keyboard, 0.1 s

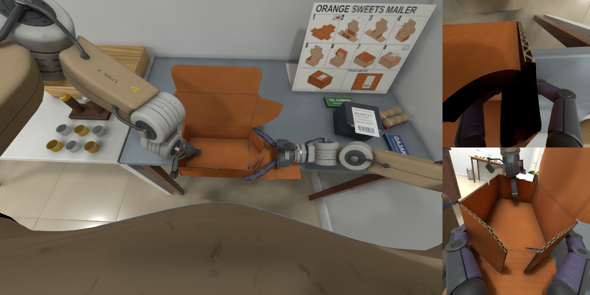R 86 493 226, -97 24 10, 6 -16 98, 126, tips 0 -83 140, 0 87 137. L -127 531 246, 1 95 32, -100 0 5, 9, tips 0 15 128, 0 -10 129. Base. Head 3 63. Camera 1336, 0 89 45, 100 0 0

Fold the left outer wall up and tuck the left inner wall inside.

L> r2 x3 thumb 0 -3 -1 index 0 -1 -1
